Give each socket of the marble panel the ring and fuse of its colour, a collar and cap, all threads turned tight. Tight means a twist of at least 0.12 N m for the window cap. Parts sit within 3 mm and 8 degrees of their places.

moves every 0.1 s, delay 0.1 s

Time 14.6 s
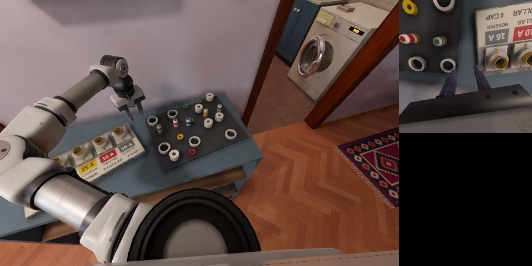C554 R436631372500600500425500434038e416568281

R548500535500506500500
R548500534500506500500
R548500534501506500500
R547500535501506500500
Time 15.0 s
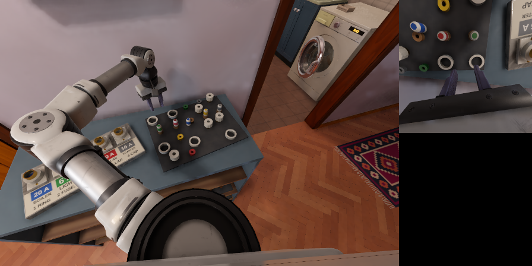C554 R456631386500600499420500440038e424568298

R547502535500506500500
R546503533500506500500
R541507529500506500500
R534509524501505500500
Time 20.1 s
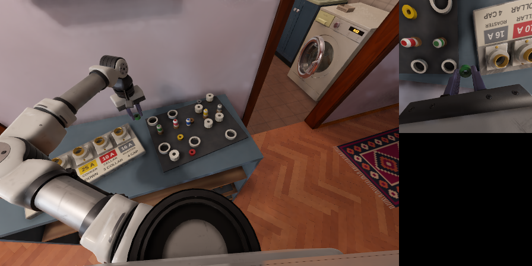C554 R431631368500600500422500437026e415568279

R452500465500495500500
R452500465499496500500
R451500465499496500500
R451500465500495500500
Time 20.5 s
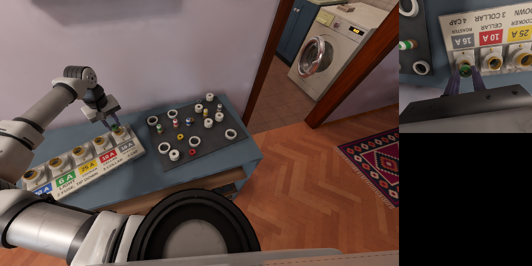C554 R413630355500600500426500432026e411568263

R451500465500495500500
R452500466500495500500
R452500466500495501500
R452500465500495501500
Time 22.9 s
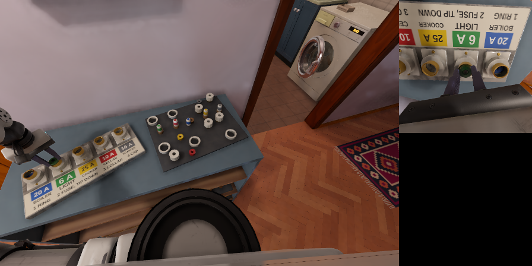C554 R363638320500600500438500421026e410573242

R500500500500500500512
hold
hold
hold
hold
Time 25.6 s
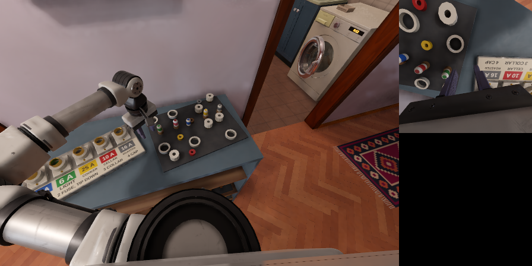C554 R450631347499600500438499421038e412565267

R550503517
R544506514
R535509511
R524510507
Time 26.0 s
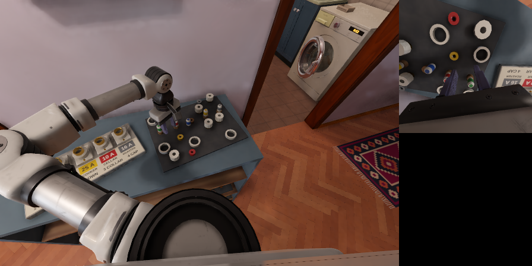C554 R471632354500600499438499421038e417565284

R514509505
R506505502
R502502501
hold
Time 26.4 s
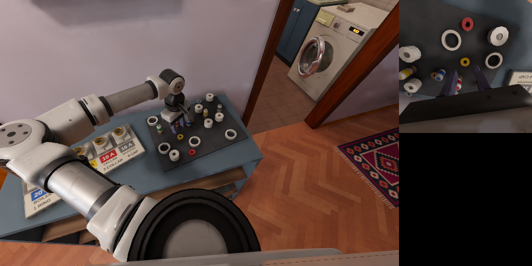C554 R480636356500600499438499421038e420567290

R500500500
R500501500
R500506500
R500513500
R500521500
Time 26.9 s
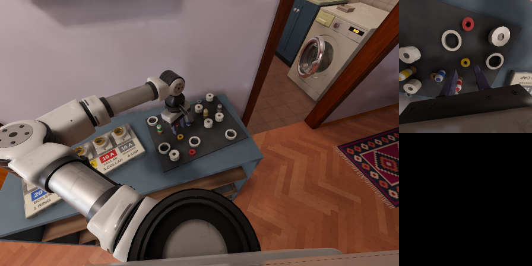C554 R480637356500600500438500421038e420567290

R499526500
R500525500
R500520500
R500515500
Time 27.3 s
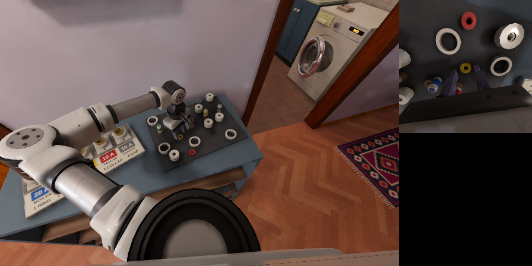C554 R480647357500600499438500421038e420572291

R500511499
R500507499
hold
hold
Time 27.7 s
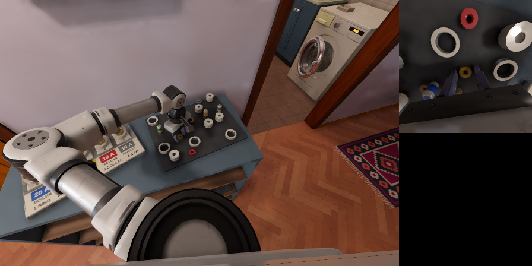C554 R480652356500600500438500421038e420574291

hold
R500499500500500500480
hold
hold
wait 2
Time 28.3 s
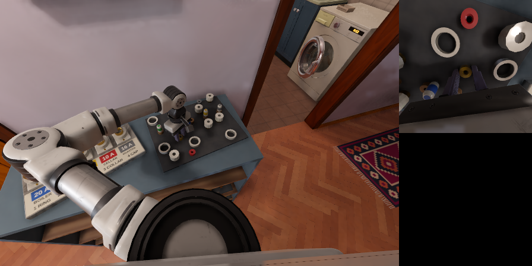C554 R480651356500600500438500421030e420574291

hold
R500500500500500500492
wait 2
R500492500
R500482501
R499468501e498486495
R497458499e498482493
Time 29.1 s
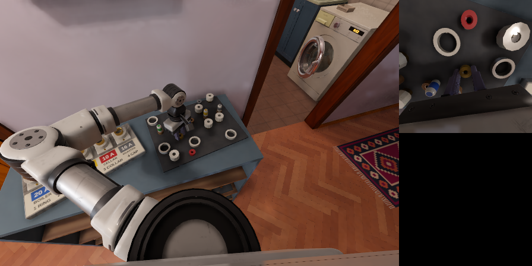C554 R480648356500600500438500421026e420572291

R482460495
R465469491
R451483488
R446492487
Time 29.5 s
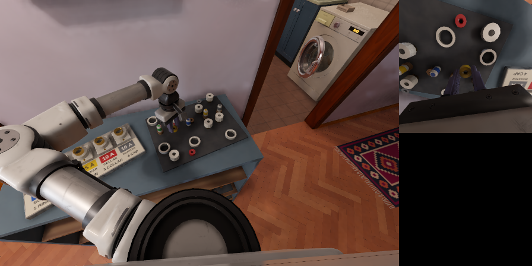C554 R475634355500600500438500421026e417565284

R444498486
R444500486
R445501486
R445500487
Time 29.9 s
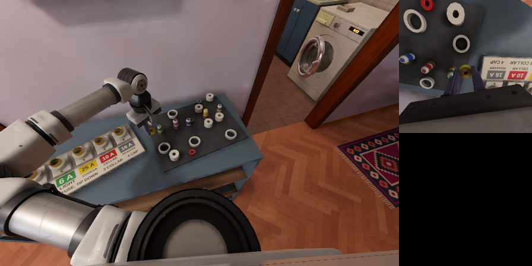C554 R453631350500600500438500421026e412565267

R445500487500500500500
R444500486
R445500486
R445500486
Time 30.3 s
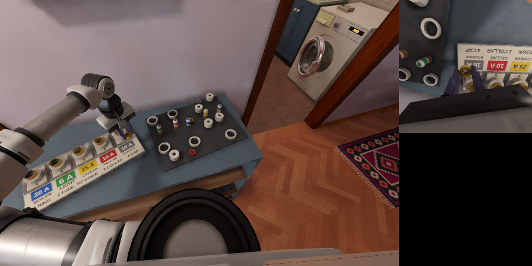C554 R427631344501600500438500421026e410565255

R445500486
R445500486
R445500487
R447500487
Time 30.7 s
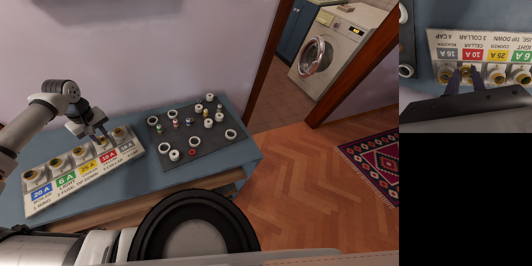C554 R404631338500600500438500421026e410566248

R452500488
R460500490
R472500494
R482500496
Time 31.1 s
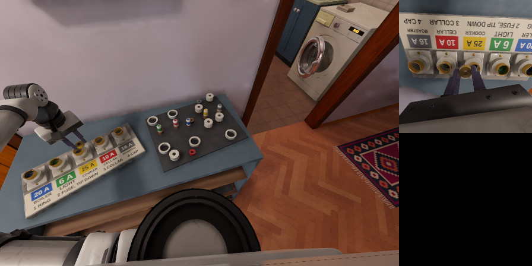C554 R384631333500600500438500421026e410568247

R491500498
hold
hold
hold
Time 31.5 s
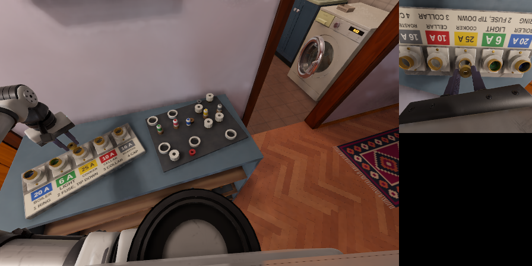C554 R379631332500600500438500421026e410568247

R501505500
R501511500
R501515500
R500514500501500500500
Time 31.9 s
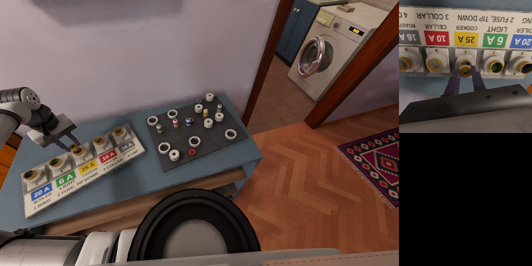C554 R380634332500600500438500421026e410569247

R500512500
R500509499
R500505500
R500502500
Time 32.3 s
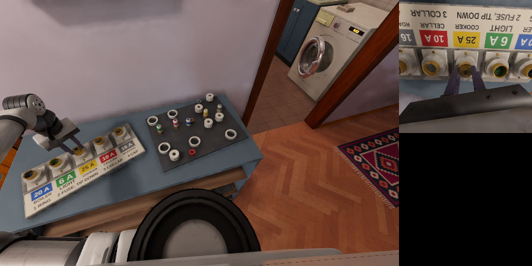C554 R380638332500600500438500421026e409572247

hold
hold
R500500500500500500513
hold
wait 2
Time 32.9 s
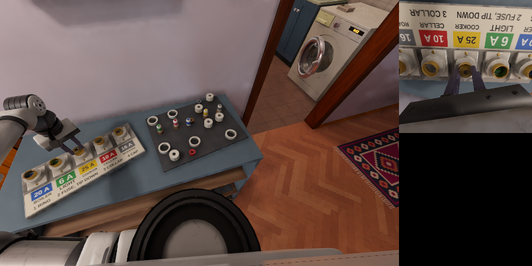C554 R380638332500600500438500421026e409572247

hold
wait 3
R502493500
R507486500500501500500
R522482501500502500500
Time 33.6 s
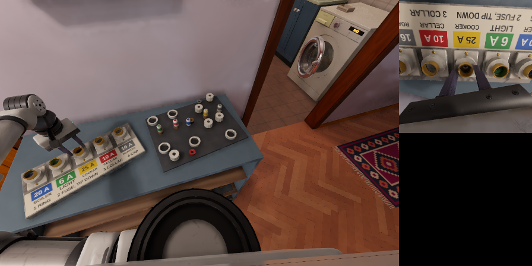C554 R380638332500600500438500421039e409571247

R538484502500503500500
R550490503500504500500e501495491
R555496502499505500500
R557499502499505499500
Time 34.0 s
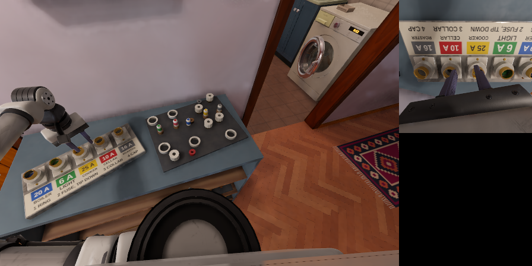C554 R391632333500600501436500423039e410568243

R557499503500505499500
R557500503500505500500
R557500502500505500500
R557500502500505499500
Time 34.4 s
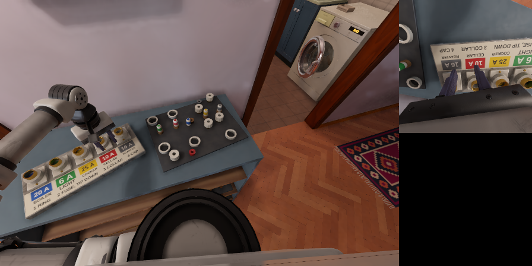C554 R417631334499600500430500429039e410566243

R556500502500505499500
R557500503500505499500
R557500503500505500500
R557500503500505500500
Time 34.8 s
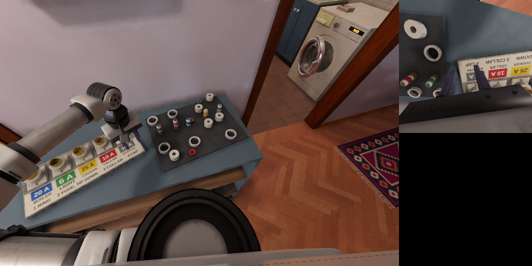C554 R441631334500600500425500434039e410565249

R556500503500505500500
R556500503500505499500
R557500502499505499500e506502540
R556501502499505499500
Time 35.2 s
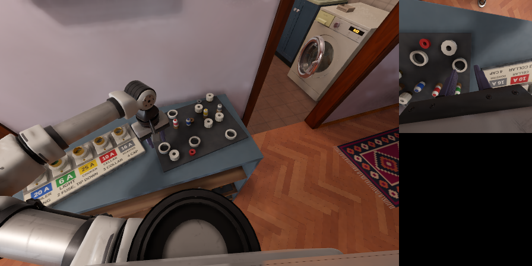C554 R461631335499600500421500439039e411563262

R554503502500505500500
R547507502500504500500
R539509502500503500500
R527510502500502499500
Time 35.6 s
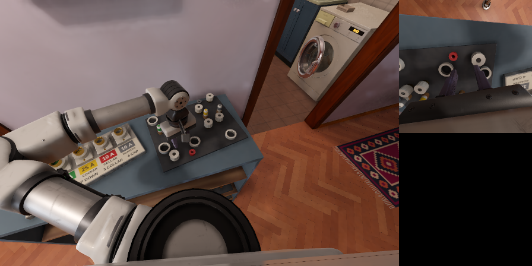C554 R484632336500600500417499444039e416564280

R516509501500502499500
R507505500
hold
hold
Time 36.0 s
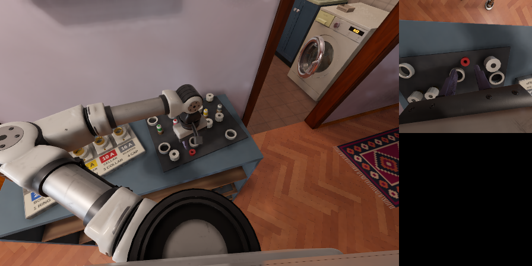C554 R494636336500600499415500447039e419566288

hold
hold
R500507500
R500514500
R500522500
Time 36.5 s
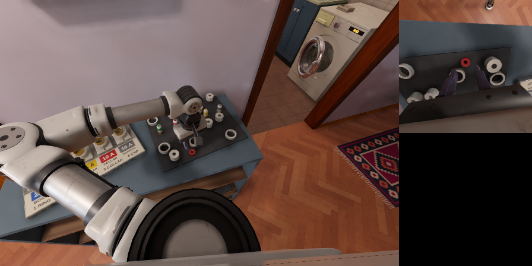C554 R494638336500600500415500447039e418566288

R500526500
R500525500
R500520500
R500515500
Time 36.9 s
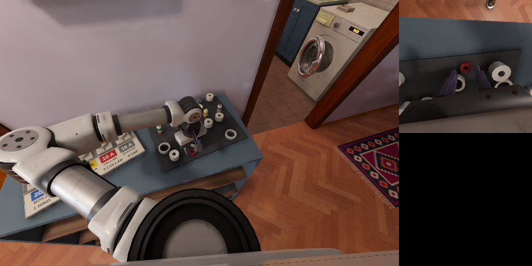C554 R494647336500600499415500447039e419571289

R500511500
R500506500
hold
hold
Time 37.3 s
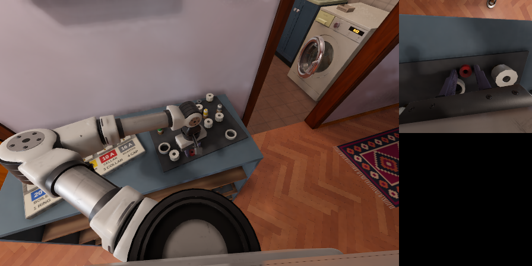C554 R494651336500600500415500447039e419573289

hold
R500500499500500500479
hold
R500500500
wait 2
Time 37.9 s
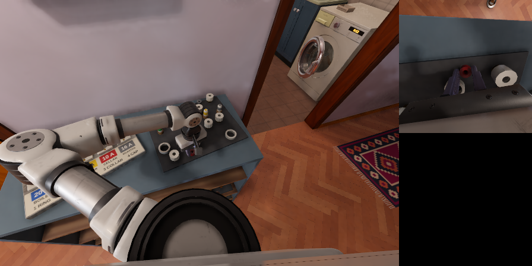C554 R494651336500600500415500447027e419573289

hold
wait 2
R500491500
R499481500
R497466500e498484493
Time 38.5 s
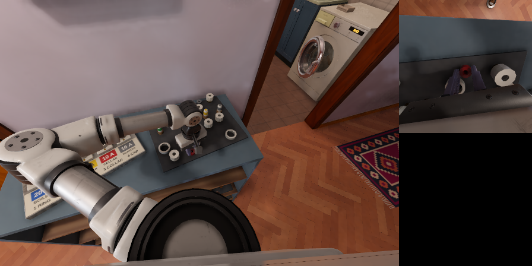C554 R494649336500600500415500447026e419573289

R492456501e496481488
R475460503
R456472504
R444486504
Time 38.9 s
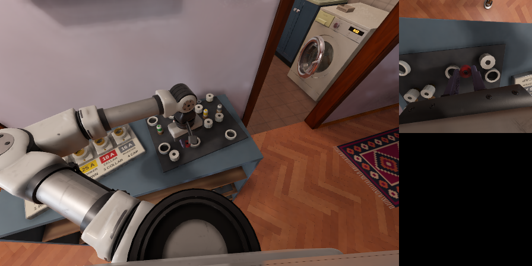C554 R490635337500600500415500447026e417566284

R441494504
R440499505
R440501505
R440501505
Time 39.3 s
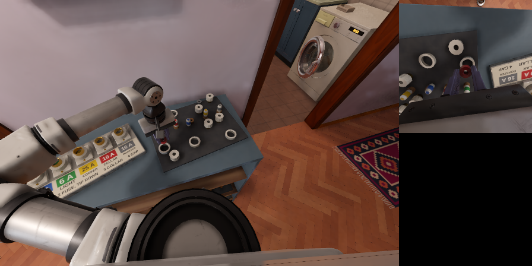C554 R463631339501600500415500447026e412565267

R441500505
R441500505
R441500504
R440500504
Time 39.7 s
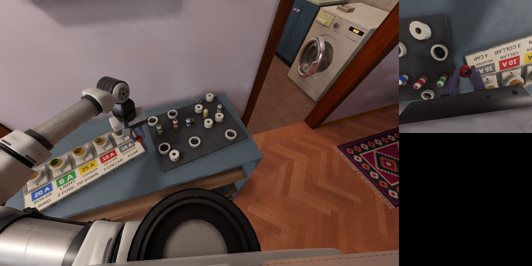C554 R441631341500600500415500447026e410566256

R440500505
R441500505
R443500505
R448500504
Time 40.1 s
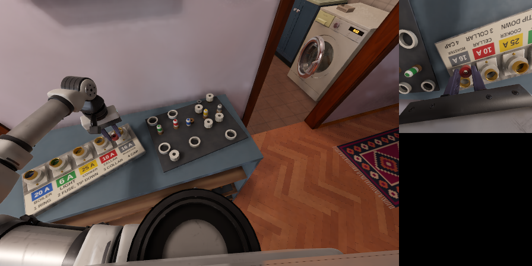C554 R414632343500600499415500447026e410567253

R457500504
R469500503
R480500503
R490500501
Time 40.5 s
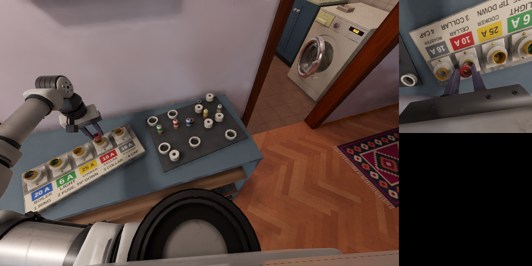C554 R398632345500600499415500447026e410568255

hold
R500500500
hold
R500501500
R500505500
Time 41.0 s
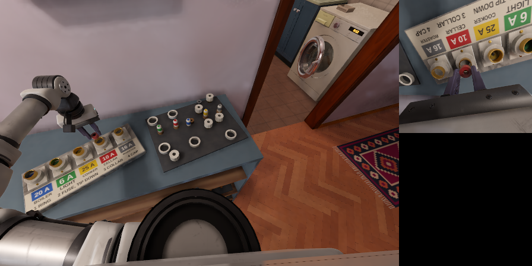C554 R396632345500600500415499447026e410568256

R501510499
R501513499
R501513499501500500500
R500511499
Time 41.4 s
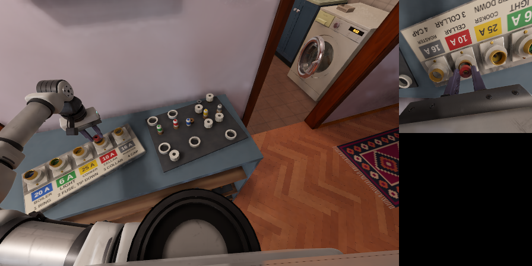C554 R396636345500600500415499447026e410570255

R500508500
R500505500
hold
hold
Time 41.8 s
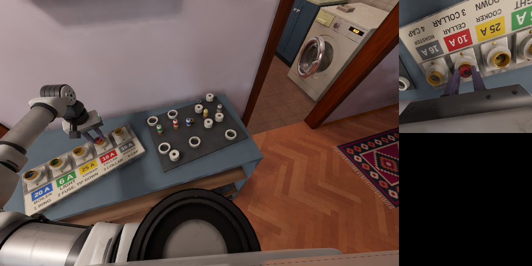C554 R396639345500600501415500447026e410572255

hold
R500500500500500500513
hold
hold
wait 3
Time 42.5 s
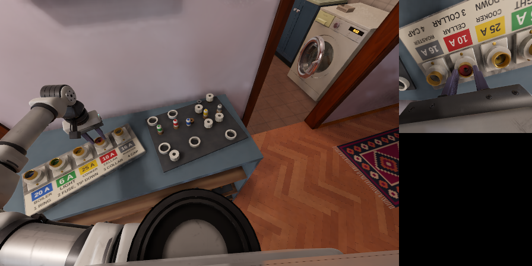C554 R396639345500600501415500447033e410572255

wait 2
R502492501500501500500
R506485504
R518482513500502500500
R532484523500502500500e502496519
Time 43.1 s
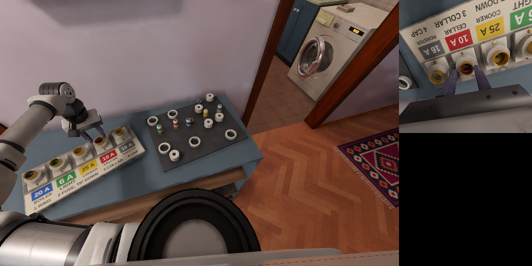C554 R397636345500600500415500448039e410570255

R542490529500503500500e503499526
R546496531499504500500e505499531
R547499532500504500500
R548500533500504500500
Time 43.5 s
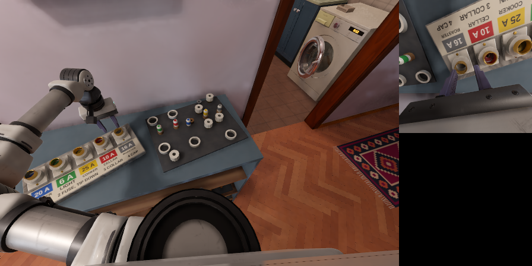C554 R412631356500600500413500451039e411569265

R547499533500504500500
R547500533500504500500
R547500532500503499500
R547500532500503499500
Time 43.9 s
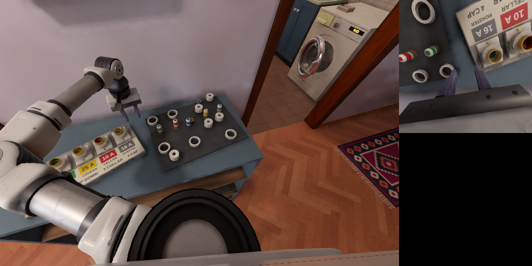C554 R432631369499600500410499456039e415568280

R547500532500504500500
R548500533501504500500
R547500533501504500500
R547500532500504500500
